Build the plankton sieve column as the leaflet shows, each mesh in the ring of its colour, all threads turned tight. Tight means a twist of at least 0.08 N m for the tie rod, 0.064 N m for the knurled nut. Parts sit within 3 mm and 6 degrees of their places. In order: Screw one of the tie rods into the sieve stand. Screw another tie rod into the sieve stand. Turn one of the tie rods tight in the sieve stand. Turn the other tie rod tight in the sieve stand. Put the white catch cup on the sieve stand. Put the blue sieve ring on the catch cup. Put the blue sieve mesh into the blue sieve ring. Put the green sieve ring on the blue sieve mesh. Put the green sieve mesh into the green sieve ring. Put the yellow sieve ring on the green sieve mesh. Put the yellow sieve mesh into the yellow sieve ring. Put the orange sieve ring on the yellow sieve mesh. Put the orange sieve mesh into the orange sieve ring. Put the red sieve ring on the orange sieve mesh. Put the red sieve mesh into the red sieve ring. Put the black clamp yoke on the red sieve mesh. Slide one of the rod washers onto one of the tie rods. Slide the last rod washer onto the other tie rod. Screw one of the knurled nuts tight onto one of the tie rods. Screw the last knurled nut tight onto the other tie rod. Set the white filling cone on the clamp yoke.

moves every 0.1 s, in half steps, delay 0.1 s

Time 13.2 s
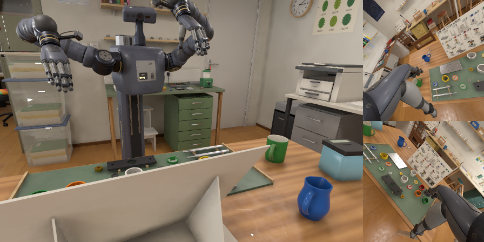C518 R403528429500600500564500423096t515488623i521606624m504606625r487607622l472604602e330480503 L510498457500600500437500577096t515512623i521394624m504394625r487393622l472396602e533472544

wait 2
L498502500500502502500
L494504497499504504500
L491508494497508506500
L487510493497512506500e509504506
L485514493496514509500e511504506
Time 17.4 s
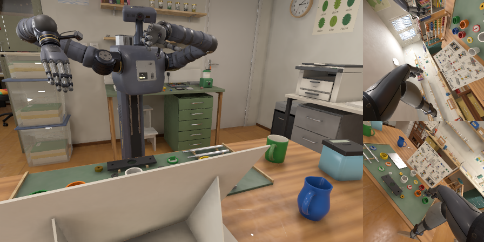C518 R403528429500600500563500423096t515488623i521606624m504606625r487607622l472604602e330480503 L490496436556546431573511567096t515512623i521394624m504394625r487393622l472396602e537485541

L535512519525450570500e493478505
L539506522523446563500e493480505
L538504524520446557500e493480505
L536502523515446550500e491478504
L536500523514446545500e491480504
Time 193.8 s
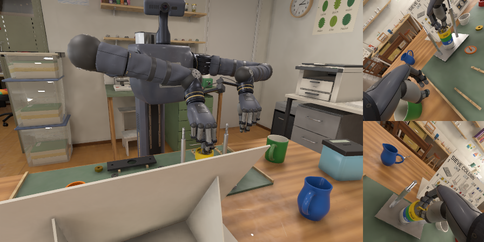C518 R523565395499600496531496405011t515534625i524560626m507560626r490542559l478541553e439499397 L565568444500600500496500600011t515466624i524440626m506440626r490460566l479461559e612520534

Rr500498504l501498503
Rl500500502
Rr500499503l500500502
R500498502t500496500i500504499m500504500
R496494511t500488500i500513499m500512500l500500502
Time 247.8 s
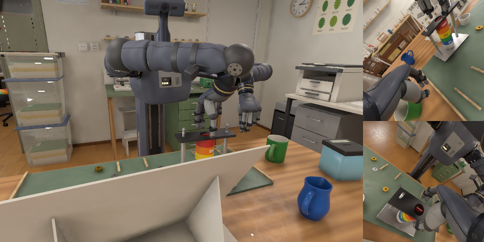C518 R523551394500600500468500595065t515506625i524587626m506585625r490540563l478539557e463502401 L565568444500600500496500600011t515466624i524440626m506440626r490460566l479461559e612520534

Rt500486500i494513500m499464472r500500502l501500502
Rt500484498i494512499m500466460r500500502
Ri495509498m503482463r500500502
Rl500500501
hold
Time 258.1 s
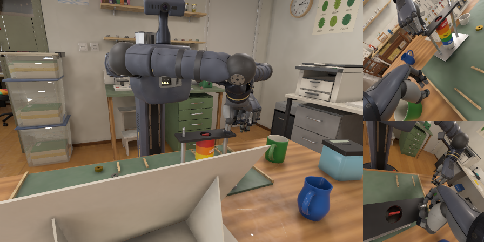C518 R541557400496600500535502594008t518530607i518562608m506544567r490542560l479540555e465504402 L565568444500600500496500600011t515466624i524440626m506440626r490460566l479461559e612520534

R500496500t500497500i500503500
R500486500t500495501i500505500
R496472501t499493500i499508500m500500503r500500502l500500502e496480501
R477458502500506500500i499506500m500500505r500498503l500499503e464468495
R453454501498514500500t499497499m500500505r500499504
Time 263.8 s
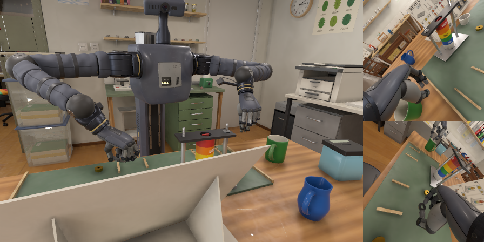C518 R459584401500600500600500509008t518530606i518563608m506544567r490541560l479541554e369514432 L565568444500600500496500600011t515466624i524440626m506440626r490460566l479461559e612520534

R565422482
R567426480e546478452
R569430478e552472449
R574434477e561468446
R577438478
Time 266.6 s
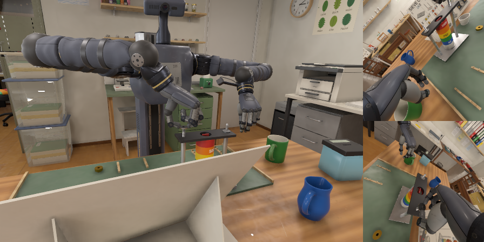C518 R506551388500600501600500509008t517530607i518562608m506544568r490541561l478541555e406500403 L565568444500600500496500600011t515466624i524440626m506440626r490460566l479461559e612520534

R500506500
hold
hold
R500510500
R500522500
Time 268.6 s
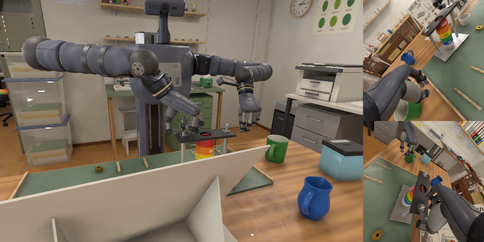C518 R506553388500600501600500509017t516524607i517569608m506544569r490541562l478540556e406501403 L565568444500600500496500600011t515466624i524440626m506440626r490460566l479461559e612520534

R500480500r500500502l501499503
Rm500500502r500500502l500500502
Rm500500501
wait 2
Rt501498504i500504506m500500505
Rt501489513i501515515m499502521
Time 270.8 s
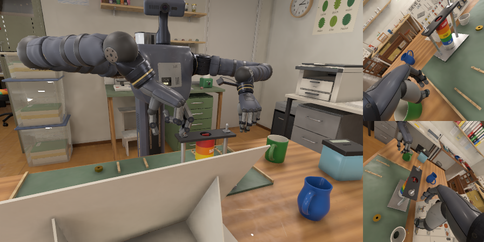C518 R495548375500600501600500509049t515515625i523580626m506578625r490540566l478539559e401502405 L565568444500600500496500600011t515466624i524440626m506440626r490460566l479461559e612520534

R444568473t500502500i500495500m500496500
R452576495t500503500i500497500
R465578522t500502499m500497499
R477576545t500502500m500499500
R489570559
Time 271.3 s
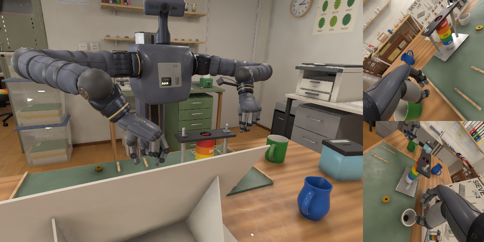C518 R481570375500600501600500509035t515522624i523572626m506571625r490540566l478539559e391510410 L565568444500600500496500600011t515466624i524440626m506440626r490460566l479461559e612520534

R499564569e479510516
R504560574e484506511
R509554573e489506506
R508544563
R507534548
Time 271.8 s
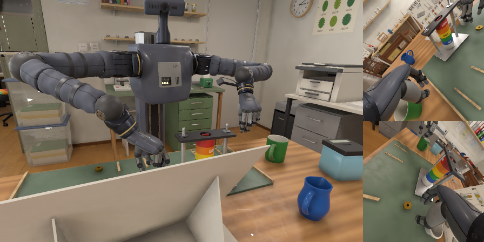C518 R482586394500600500600500509035t515522625i523572626m506571625r490540566l478539559e387513412 L565568444500600500496500600011t515466624i524440626m506440626r490460566l479461559e612520534

R504526531
R503520517
R501514506
R500510502
R500506500
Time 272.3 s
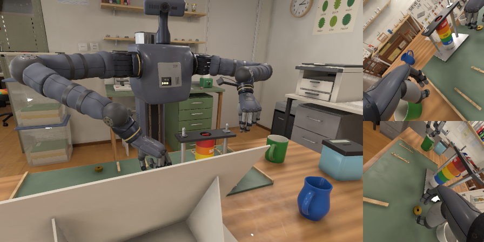C518 R483591399500600501600500509035t515522625i523572626m506571625r490540566l478539559e388514412 L565568444500600500496500600011t515466624i524440626m506440626r490460566l479461559e612520534

hold
hold
hold
R500510500498500502500
R498520500
R498522500
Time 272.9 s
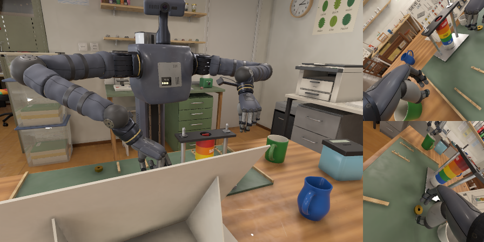C518 R483593399500600500600500509035t515522625i523572626m506571625r490540566l478539559e388514412 L565568444500600500496500600011t515466624i524440626m506440626r490460566l479461559e612520534

R498518500
hold
R500502500
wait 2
Rt500504500i500495500m500496500
R500502500t500505500m500495500
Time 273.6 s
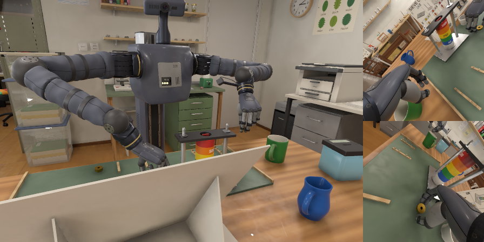C518 R483596398500600499600500509035t515522625i523572626m506571625r490540566l478539559e389515411 L565568444500600500496500600011t515466624i524440626m506440626r490460566l479461559e612520534

Rt500505500i500494500m500495500
Rt500505500i500496500m500496500
Rt500507498i500496499m500497499
Rt501516495i499492497m500493497r500500497l501500498
Rt502519494i499490497m500492497
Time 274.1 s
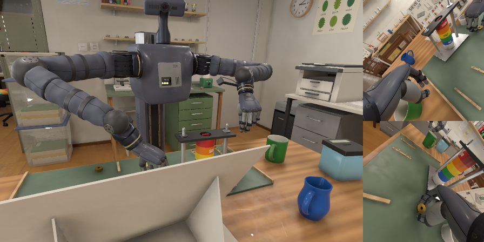C518 R483596398500600500600500509021t515529624i524566626m506564625r490540566l478539559e389515411 L565568444500600500496500600011t515466624i524440626m506440626r490460566l479461559e612520534

R502498500t502516495r500500497l501500497
R504486503t502513496m500495498r500500497
R506472509t502510498i499493498m500497499l501500498
R518458532t502509498r500500497l500500498
R535450553t501508498i499494498m500498499l500500498
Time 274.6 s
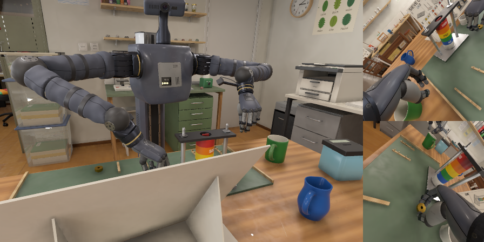C518 R484592400500600499600500509019t515530624i524565625m506563624r490540561l479539555e389514411 L565568444500600500496500600011t515466624i524440626m506440626r490460566l479461559e612520534

R547446566t501507498r500501497l500500498e519482483
R552444571i499495499m500499499l500501498e530478479
R556440568r500501498l500501498e544478474
R562436561e555478470
R568434548t502509498i499494498m500497499r500501499l500501499e569470466
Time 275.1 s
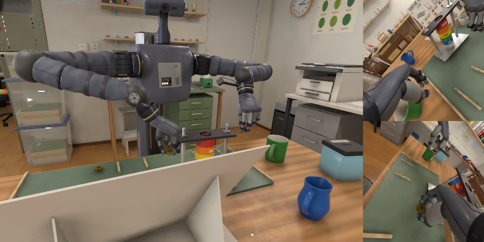C518 R498577418500600499600501509020t515530624i524565625m506564624r490541557l478540552e399509405 L565568444500600500496500600011t515466624i524440626m506440626r490460566l479461559e612520534

R573432532i499493498e573462469
R575430512t502511497i499492498m500495499r499501499l500501499e576460476
R576432494m500496499r499501499
R577434472r500501499
R572440455t502509498i498493498m500498499
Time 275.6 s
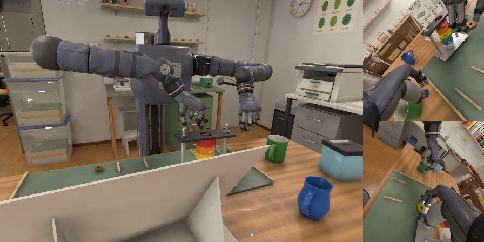C518 R518558422499600499600501509019t516530624i524565625m506563624r490542556l478542551e420499399 L565568444500600500496500600011t515466624i524440626m506440626r490460566l479461559e612520534

R566446439r500501500
R562452432m500497499
R553462435t501511497e547488497
R542472441
R529482457
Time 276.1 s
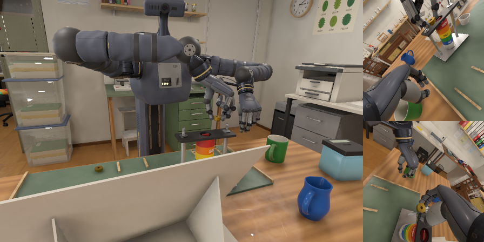C518 R536545406499600500600501510020t516529624i523565625m506563624r490543556l478542551e434496398 L565568444500600500496500600011t515466624i524440626m506440626r490460566l479461559e612520534

R518494471t501510497
R509502485t501508498i499494498m500498499
R503506494498502500500t501506499i500494499m500499500
hold
Rt501508499
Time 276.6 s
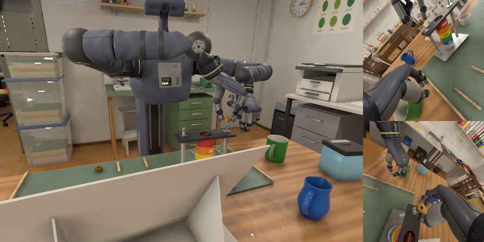C518 R539544400499600499600501509020t515529624i524565625m506563625r490543556l478542551e436496398 L565568444500600500496500600011t515466624i524440626m506440626r490460566l479461559e612520534

R500500500t501507498
Rt501505499i499496499r500500501l501500501
Rt501503499i499497499m500499500r500499502l501499502
Rr500499503l501499502
Rl500499502
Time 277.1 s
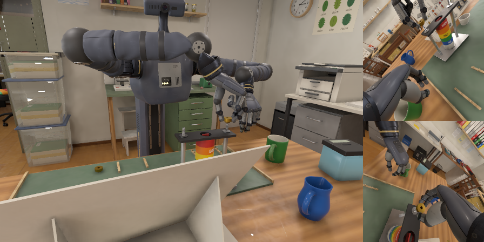C518 R539544400499600499600501509021t515528624i524565626m506563625r490542557l479541552e436496398 L565568444500600500496500600011t515466624i524440626m506440626r490460566l479461559e612520534

Rr500499502
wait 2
R500500500
R498502498
hold
R500504500
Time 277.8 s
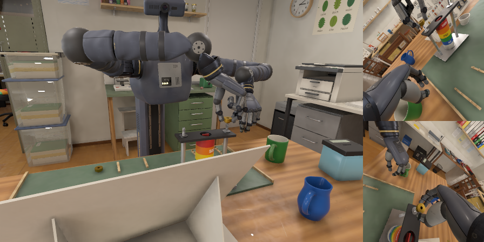C518 R539545400499600499600501509021t516528624i524565626m506563625r490541560l478540554e436497398 L565568444500600500496500600011t515466624i524440626m506440626r490460566l479461559e612520534

R500508500
R500510502
hold
hold
hold
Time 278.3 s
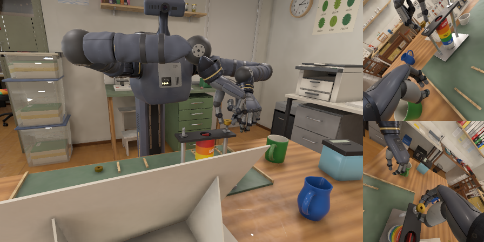C518 R539546400499600499600501509021t516528624i524565626m506563625r490541560l478540554e436497398 L565568444500600500496500600011t515466624i524440626m506440626r490460566l479461559e612520534

R500506500
R500514500t502505499i499496499
R500518500
R500516500
hold
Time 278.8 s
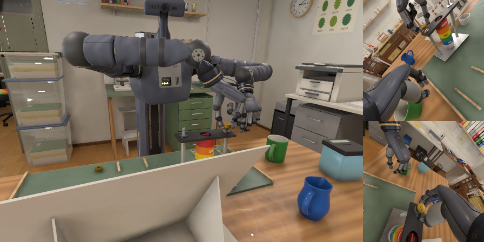C518 R539550400499600499600501509021t516528624i524565626m506563625r490541560l478540554e436499397 L565568444500600500496500600011t515466624i524440626m506440626r490460566l479461559e612520534

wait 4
Rt500502500i500498500
Rt500499500i500499500
R498498500t500498500i500501500m500502500
R502498502500498500500t500497500i500503500m500503500
R515498519500492500500t500496500i500504500m500505500
R528500534502484498500t500495500i500506500m500507500r500500502l500500501e533500500
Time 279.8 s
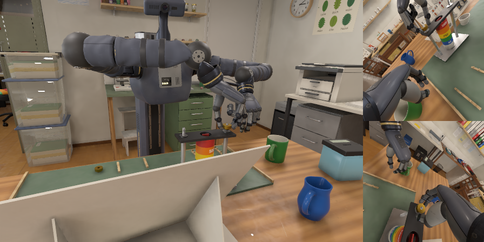C518 R540549401499600499599501511029t516524625i524568626m506566625r490541560l478540554e438499397 L565568444500600500496500600011t515466624i524440626m506440626r490460566l479461559e612520534

R537500531502480498500m500506500l500499503
R537500517500480500500t499501499r500500502l501499504
R533500496500482500500t498503499r500500502l501499504
R526500481500482498500t497503499r500500502l500500502
R512500468500480498500t493503499r500500502l500500502
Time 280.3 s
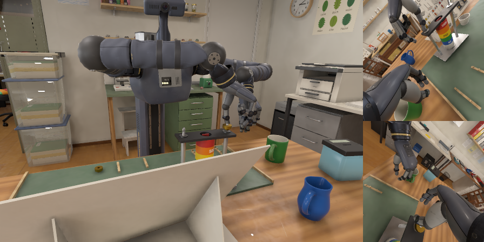C518 R549549405500600500596500529035t519522624i524573626m506572625r490541563l479539559e448502398 L565568444500600500496500600011t515466624i524440626m506440626r490460566l479461559e612520534

R495502464500480500500t493500500r500500502
R477502471500480500500
R464502485500480500500t497495501r500499501
R461502503500482500500t499495501r500499501
R466500520498482500500t501495501
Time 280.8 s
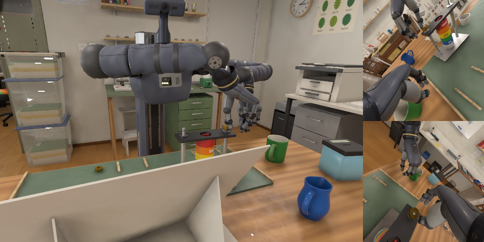C518 R544550399500600500588500547035t510522624i524573626m506572625r490540566l479539560e446506397 L565568444500600500496500600011t515466624i524440626m506440626r490460566l479461559e612520534

R480498533500482500500t503497501e486494499
R495500540500480502500t504499500e504498501
R511500537500480502500t505502500e522504502
R525500529502482500500t504504500e532504504
R532500512502482500500t502507500e544504506
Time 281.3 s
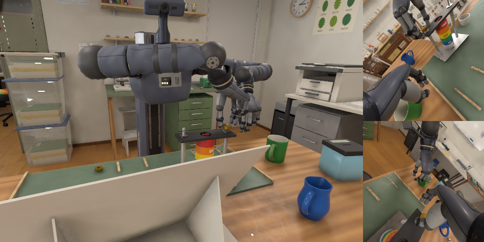C518 R542550408500600500580500561043t516515625i524573626m506572625r490540566l479539560e446506397 L565568444500600500496500600011t515466624i524440626m506440626r490460566l479461559e612520534

R534500494500480500500t499507499e551508508
R527500477498480498500t495507499e543506508
R513502464498482498500t492502499
R491502464500482500500t493498500
R475500471500480500500t495495501
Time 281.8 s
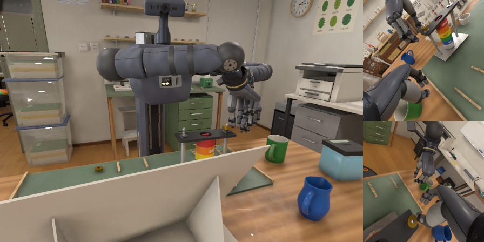C518 R547550403500600500566500575029t514528623i524573626m506572625r490540566l479539560e457508399 L566568444500600500496500600011t515466624i524440626m506440626r490460566l479461559e612520534

R464500487500480500500t498493501
R461500503500482500500t501493501
R466502520500482502500t504495501
R477500534500480502500t505498501
R497500538500480500500t505501500
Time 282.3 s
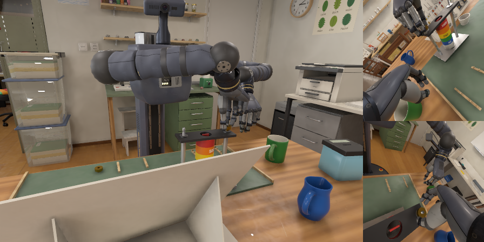C518 R538550405500600500550500586041t513517625i524573626m506572625r490540566l479539560e453510398 L565568444500600500496500600011t515466624i524440626m506440626r490460566l479461559e612520534

R512500535500482500500t504503500e524492504
R526500523500482500500t501505500
R533500508500482500500t499506500
R532500492500480500500t494506499
R527500475500480500500
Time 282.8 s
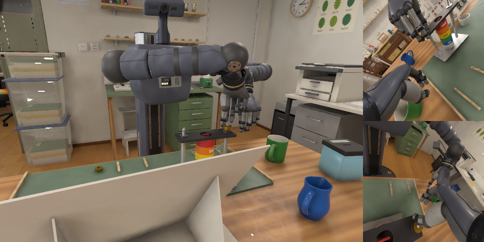C518 R544550410500600500534500594032t521526624i524573626m506572625r490540566l479539560e463509401 L565567444500600500496500600011t515466624i524440626m506440626r490460566l479461559e612520534

R509502463500482500500t491497500
R489502463500482500500t494494501
R471502472500480500500t497493501
R462500487500480500500t500494501
R460500505500482500500t503496500
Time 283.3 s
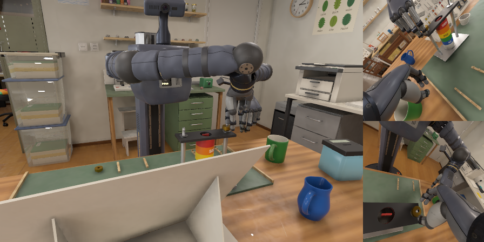C518 R540550403500600500516500599037t509520624i524573626m506572625r490540566l479539560e467510402 L565568444500600500496500600011t515466624i524440626m506440626r490460566l479461559e612520534

R465500522500482500500t505498500
R480500533500480500500t505501500e487496495
R497498536500480500500t504505500
R514498531500482500500t502506500
R528500522500482500500t499507500
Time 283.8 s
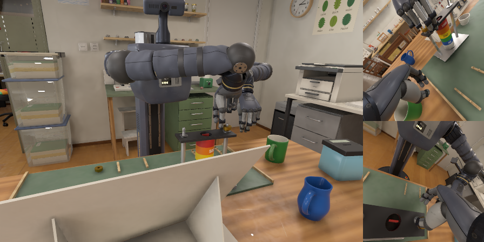C518 R536550410500600500498500600040t521517625i524573626m506572625r490540566l479539560e465509402 L565568444500600500496500600011t515466624i524440626m506440626r490460566l479461559e612520534

R536500505500480500500t495506499
R535502488500480500500t491501500
R522502472500480500500t492497500
R504502460500482500500t495494501
R488502457498490500500t498493501
